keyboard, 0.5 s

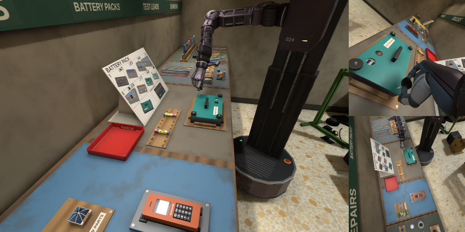R 136 389 867, 0 100 0, -42 0 -91, 11, tips 15 23 90, 14 54 92, 5 38 53, -9 35 48, -18 35 43. Base. Camera 1266, -1 54 84, 100 1 0

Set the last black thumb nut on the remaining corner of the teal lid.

> a1 f16 x11
